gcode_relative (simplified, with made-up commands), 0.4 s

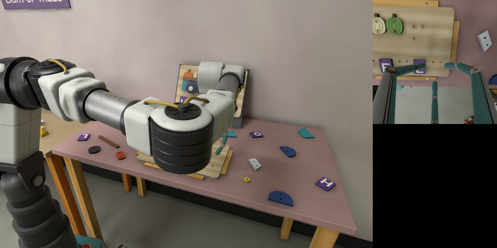R 248 -564 76, 0 0 -100, -62 -79 0, 60, tips 0 -36 200, 31 18 199, -31 18 199. Base. Camera -412 -625 546, 87 18 -47, 20 -98 -1

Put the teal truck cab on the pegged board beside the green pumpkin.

G91 G1 X-0.2 Y-0.5 Z-0.3
M100 (base) -6.5 -95.5 2.4
